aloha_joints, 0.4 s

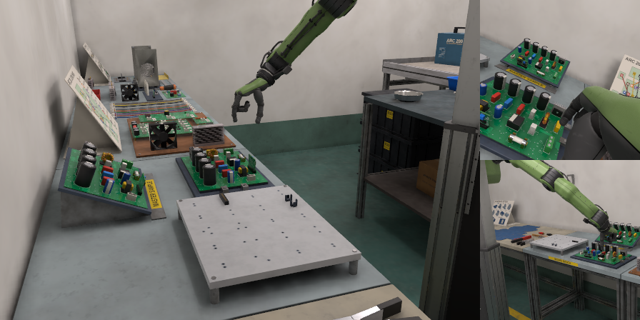R joints -38 57 33 48 81, 136 -669 87, 23 14 -96, 90 -42 15, 40, tips 15 9 124, 15 84 125, 7 44 74, -10 41 65. Torso joints 894. Base. Camera 1025 335 414, -61 -72 -33, -76 65 -2
[-0.663, 0.987, 0.567, 0.835, 1.414, 0.41, 0.015, 0.009, 0.124, 0.015, 0.084, 0.125, 0.007, 0.044, 0.074, -0.010, 0.041, 0.065, 0.894, 0.000, 0.000, 0.000]

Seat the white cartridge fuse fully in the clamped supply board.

[-0.816, 1.101, 0.479, 1.017, 1.554, 0.41, 0.015, 0.010, 0.124, 0.015, 0.084, 0.125, 0.007, 0.044, 0.074, -0.010, 0.040, 0.065, 0.892, 0.000, 0.000, 0.000]
